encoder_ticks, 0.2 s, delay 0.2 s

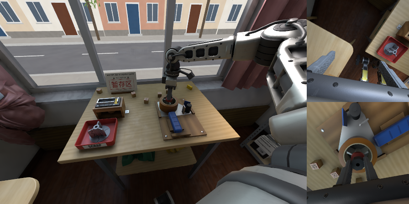R joints 115 49 -126 89 -73 75 158, 489 -305 96, 0 0 -100, -81 59 0, 29. L joints 131 46 -119 80 116 -97 29, 480 302 271, 0 0 -100, 0 -100 0, 110. Torso joints 344. Base. Head -25 40. Camera 117 -36 427, 70 -32 -64, -42 -91 0
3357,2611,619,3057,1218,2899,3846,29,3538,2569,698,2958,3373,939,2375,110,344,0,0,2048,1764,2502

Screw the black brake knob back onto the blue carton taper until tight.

3350,2611,625,3057,1212,2902,3802,39,3538,2569,698,2958,3373,939,2376,110,344,0,0,2048,1764,2502
